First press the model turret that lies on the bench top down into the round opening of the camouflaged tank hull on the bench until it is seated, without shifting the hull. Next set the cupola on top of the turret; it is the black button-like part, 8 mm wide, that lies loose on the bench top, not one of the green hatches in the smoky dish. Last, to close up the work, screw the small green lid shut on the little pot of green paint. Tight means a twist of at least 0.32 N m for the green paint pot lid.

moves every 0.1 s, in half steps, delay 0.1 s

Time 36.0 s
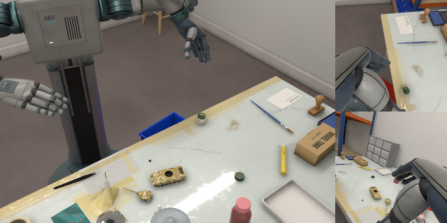C539 R420643431553581525581459458093t515490622i521603619m504605623r487605619l472601598e308593477 L524648503509575434436454439093t515510622i521397619m504395623r487394619l472398598e512638596

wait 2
Li501500500r500508502l500502501
Li502500500m501500500r500536501l501519507
Lm502500500r501558485l504543503
Li502500500r503562465l509561482
Lr504540462l509550468
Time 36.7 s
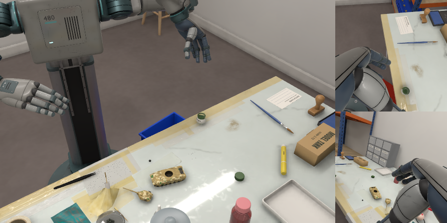C539 R420643431553581525581459458093t515490622i521603619m504605623r487605619l472601598e308593477 L524648503509575434436454439093t515510622i523397619m505395623r487428621l473417605e512638596

Lr503517471
Ll503508483
Lt500499500i500501500m500501500
L497502495500502498500t500488500i500510503m500512500r500501497l501500497
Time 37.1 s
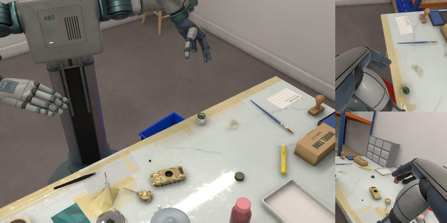C539 R420643431553581525581459458093t515490622i521603619m504605623r487605619l472601598e308593477 L524648503509575434436454439093t515510622i524397619m506395623r491468581l481467574e512638596

L493504485501504496500
L483508469501510494500t500489500m500512500l501500499
L473516453502516489500t500489500i500510502m500511500
L465520432503522485500t500495500i500502500m500502500r500500499
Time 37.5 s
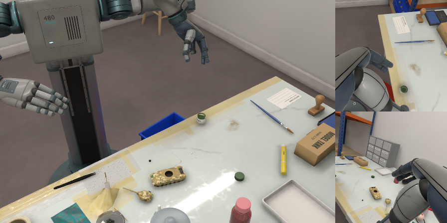C539 R420643431553581525581459458093t515490622i521603619m504605623r487605619l472601598e308593477 L522649499508575434432456441077t515499622i524406622m506407623r491469579l481467571e514636593

L455526414504528481500t501484499i499507501m500507499r500501496l501501497
L448528405503530477500t500499500i500504500m501503500r500500499l501500500
L446530401503532477500t499500500
L445530399503534477500t500503500i500503500m500502500
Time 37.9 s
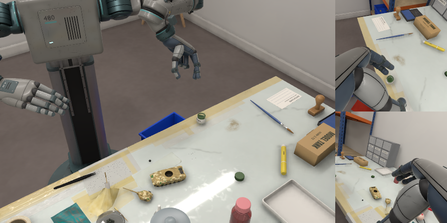C539 R420643431553581525581459458093t515490622i521603619m504605623r487605619l472601598e308593477 L512654481507576435416469455057t516486622i524413623m506414623r491469577l482468569e521625579

L447530397503534475500t501487498i499508500m500509499r500501497l501500498
L451528406503536475500t500501500i500501500m499500500r500500501l500500501
L455528416505538474500t500502500i500498500m500498500r500500501e491480410
L463524432504538472500e489492431
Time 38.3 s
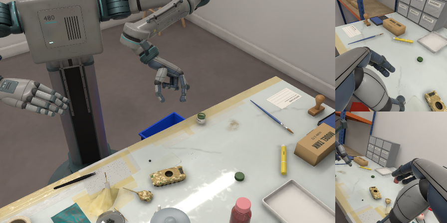C539 R420643431553581525581459458093t515490622i521603619m504605623r487605619l472601598e308593477 L501661459505577436403488478048t516483621i523419623m506420622r491469577l482468569e523612554

L469522443504542471500t500503500
L478518456503544469500
L482516465503544469500r500500499
L483518469505546466500
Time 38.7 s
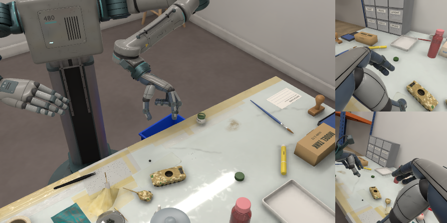C539 R420643431553581525581459458093t515490622i521603619m504605623r487605619l472601598e308593477 L494666446503579438401511509059t515490622i524415623m506415623r491469579l482468571e521611543

L485518468505546466500
L485516468505546468500
L485516468505546468500
L485516468503544467500
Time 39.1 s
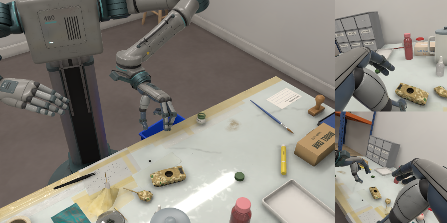C539 R420643431553581525581459458093t515490622i521603619m504605623r487605619l472601598e308593477 L490670439502581441416533542060t515490622i524415623m506415623r491469578l482468571e520611541

L485518468503544467500
L483518469505546466500
L485516468505546466500e502508500
L485516468505546466500
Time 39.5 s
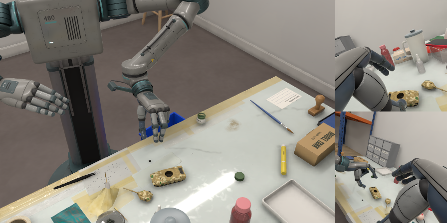C539 R420643431553581525581459458093t515490622i521603619m504605623r487605619l472601598e308593477 L486674433504583444445549568060t515490622i524415623m506415623r491469578l481468571e520612539

L485516468503546467500
L484516467503546467500
L484516467505546468500
L485516468505544468500
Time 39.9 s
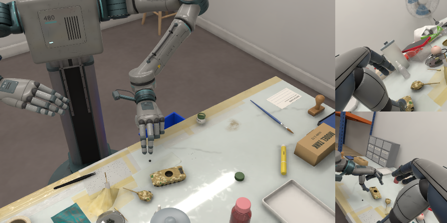C539 R420643431553581525581459458093t515490622i521603619m504605623r487605619l472601598e308593477 L482679425506584446491554583060t515490622i524415623m506415623r491469578l481468571e519611535

L485514470503544469500
L486514474504538471500
L489512478503530477500
L492508483502524483500
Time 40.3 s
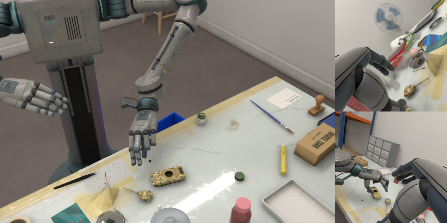C539 R420643431553581525581459458093t515490622i521603619m504605623r487605619l472601598e308593477 L479682419509584447525550583060t515490622i524415623m506415623r491469578l481468571e517610531

L495504489502516489500
L499502494
L498500498500502498500
hold
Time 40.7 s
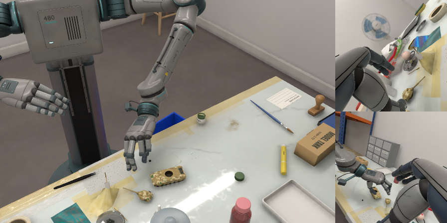C539 R420643431553581525581459458093t515490622i521603619m504605623r487605619l472601598e308593477 L478684417510584447540545580060t515490622i524415623m506415623r491469578l481468571e515610528

L500500500
Lt500499500i500501500m500501500
L503504495507500503500t500489500i500511500m500511500
L505508485517502504500t500491499i500504500m500505499r500500498l501500499
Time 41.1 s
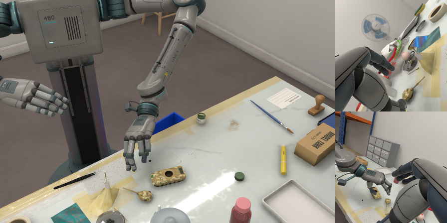C539 R420643431553581525581459458093t515490622i521603619m504605623r487605619l472601598e308593477 L478684416510585449540544581055t515488622i524417623m506418623r491469578l481468571e515609528

L507512474528502504500t500496500i500504500m500504500r500500499l501499500
L510518469534502505500t500496500i500504500m500504500
L513518464538502506500t500494499i500508499m500507499r500501499l501500499
L517518464540502506500t500501500i500504500m500504500r500500501l500500501
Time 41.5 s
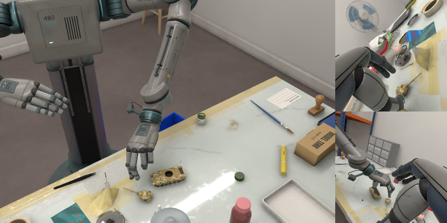C539 R420643431553581525581459458093t515490622i521603619m504605623r487605619l472601598e308593477 L480687412506594467540528587043t515481622i524423623m506424623r492469578l482468570e508602519

L516516462540502506500t499500500
L514518462538502506500t500496499i500502500m500502500r500500499l500500501
L510524471529502504500t501483496i499509499m500508498r500501496l501500497
L505530485519502502500t501496500i500503500m500502500r500500499l501500500
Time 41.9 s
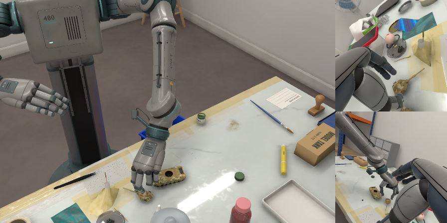C539 R420643431553581525581459458093t515490622i521603619m504605623r487605619l472601598e308593477 L483691404501600495540504591035t515478621i524427623m506428622r492469578l482468570e491600503

L503530493508502500500t500504501i500497500m500497501r500500501
L503528497
L502520500
hold
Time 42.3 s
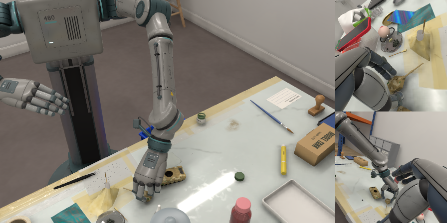C539 R420643431553581525581459458093t515490622i521603619m504605623r487605619l472601598e308593477 L483698403500600501541499591036t515478621i523426623m506427623r492469578l482468570e487608498

hold
hold
L500500500
L499502496
L499504494
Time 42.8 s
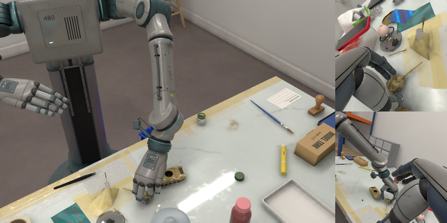C539 R420643431553581525581459458093t515490622i521603619m504605623r487605619l472601598e308593477 L483698403500600501541499591037t515478621i523426623m506426623r492469578l482468570e487608498

L499508496
L500512498
L500510498
hold
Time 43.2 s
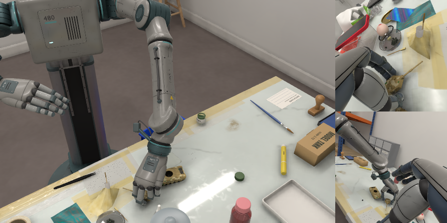C539 R420643431553581525581459458093t515490622i521603619m504605623r487605619l472601598e308593477 L483699402500600501541499591036t515478621i523426623m506427623r492469578l482468570e486610497

L500504502
Lm500498500
hold
hold
Lm500499501
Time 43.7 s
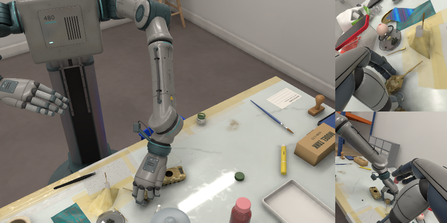C539 R420643431553581525581459458093t515490622i521603619m504605623r487605619l472601598e308593477 L483700402500600501541499591037t515478621i523426623m506426622r492469578l482468570e487610497

hold
Lt500496501i500504500m500503501
Lm500504500
Lt500496500m500505500
Lt500495500i500504500m500505500
Lt500495500m500505500
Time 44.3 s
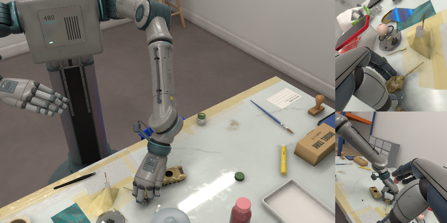C539 R420643431553581525581459458093t515490622i521603619m504605623r487605619l472601598e308593477 L483699402500600501541499591031t515475622i523429623m506430623r492469578l482468570e487610497

Lt500500499i500499500m500505500
Lt500497499i500501500m500501499
L500504500t500492498i500503500m500503499r500500498l500500499
Lt501487497i499506499m500505498r500501496l501501497
Lt501486496i499506499m500506498l502501496
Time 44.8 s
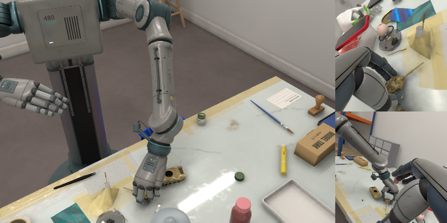C539 R420643431553581525581459458093t515490622i521603619m504605623r487605619l472601598e308593477 L483699402500600501542499591029t515475622i524430623m506431623r492469578l482468570e487610497

Li499507499m500507498r500501496l502500496
Lr500501496l502500496
Lr500501496l501501496
Lt501488497r500501496l501501496
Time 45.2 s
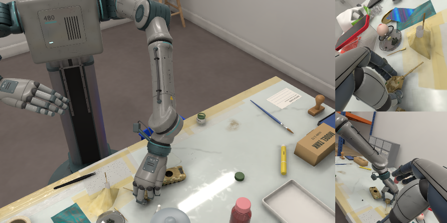C539 R420643431553581525581459458093t515490622i521603619m504605623r487605619l472601598e308593477 L483699402500600501541499591027t515473622i524431623m507431623r492470573l484469564e486610497

L500504502r500501496l501501496
Lr500501496
Lr500501496l500500498
Lr500501496l500499498
hold
Lr500500497l500499499
hold
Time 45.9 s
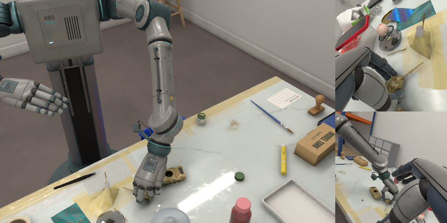C539 R420643431553581525581459458093t515490622i521603619m504605623r487605619l472601598e308593477 L483699402500600501541499591027t515473622i524431623m507431623r492472567l483469558e487610497

L500496500
L502474502500498500500t501490498i500505499m499505499r500499497l501500500
L505452505496494499500t501491498
L512442516483482498500t501492498i500504499m500504499
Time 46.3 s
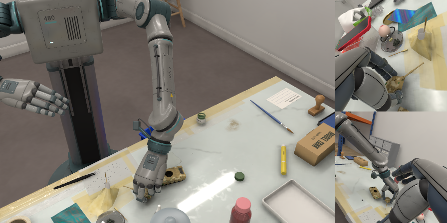C539 R420643431553581525581459458093t515490622i521603619m504605623r487605619l472601598e308593477 L483696402500600500540500592027t515474622i524431623m506431623r492471565l483469557e487608498

L520448526475472497500r499499499l500500502
L528460535475464497500t500493498m500503499r499499500l500500503
L533474538480458500500i499503499r499499501
L535488539489452505500l501500503
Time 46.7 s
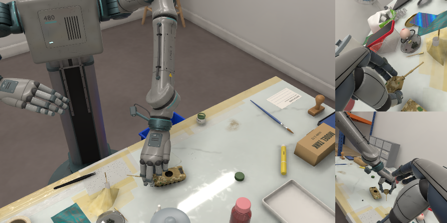C539 R420643431553581525581459458093t515490622i521603619m504605623r487605619l472601598e308593477 L490685409504598482514518597028t515474622i524431623m506431623r492470566l483469558e493591510

L537500539501452506500r500500501l501500503
L539506537518454508500t501493498i500503500
L535506529527460511500
L529500518526468509500t501494499l500500502
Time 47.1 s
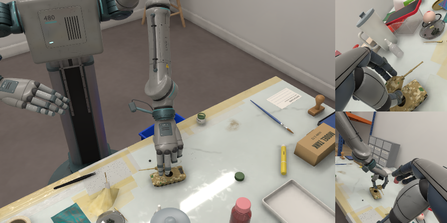C539 R420643431553581525581459458093t515490622i521603619m504605623r487605619l472601598e308593477 L497686417503599489483511598028t515474622i524430623m506431623r492470568l483469560e486584510

L519500512522478507500
L510498506511488504500r499500500
hold
hold
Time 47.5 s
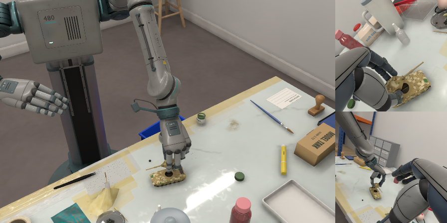C539 R420643431553581525581459458093t515490622i521603619m504605623r487605619l472601598e308593477 L500685420499600501469499595028t515474622i524431623m506431623r492470568l482470561e470582503

hold
hold
Le504502501
L500500498e513500505
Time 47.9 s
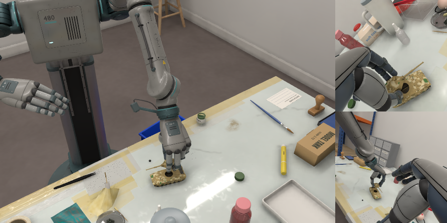C539 R420643431553581525581459458093t515490622i521603619m504605623r487605619l472601598e308593477 L500685419500600501469499595028t515474622i524431623m506431623r492470569l482470561e470582503

Le520500506
hold
Le518500506
hold
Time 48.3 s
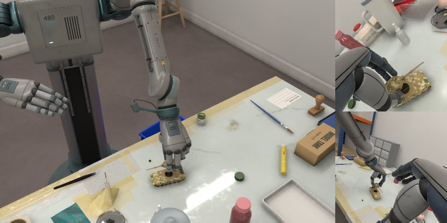C539 R420643431553581525581459458093t515490622i521603619m504605623r487605619l472601598e308593477 L500685419500600501469499595028t515474622i524431623m506431623r492470569l482470561e472582504

L498500500e520502508
L498500500e523502509
Le520502508
hold
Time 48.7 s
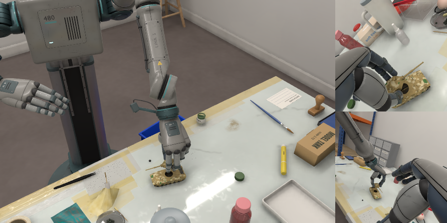C539 R420643431553581525581459458093t515490622i521603619m504605623r487605619l472601598e308593477 L500685419500600501469499595028t515474622i524431623m506431623r492470569l482470561e478582506

Le520504508
L498500500500502502500
Le529506512
L500498500e532508514
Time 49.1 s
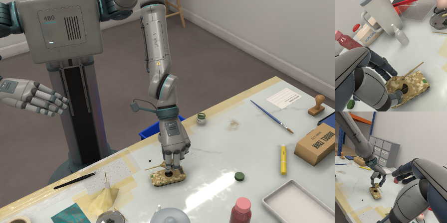C539 R420643431553581525581459458093t515490622i521603619m504605623r487605619l472601598e308593477 L500685419499600502469498595028t515474622i524431623m506431623r492470569l482470561e481582508

L500498498e536510515
Le541516518
Le548522522
L498500500e555530525
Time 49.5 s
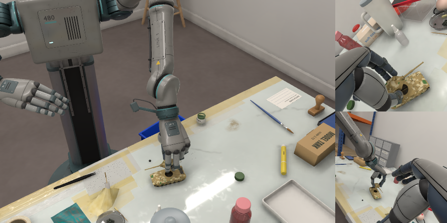C539 R420643431553581525581459458093t515490622i521603619m504605623r487605619l472601598e308593477 L500685419499600502469498595028t515474622i524431623m506431623r492470569l482470561e489585511

L498498500e559536528
Le560546530
L502498500e546540523
Le521520512
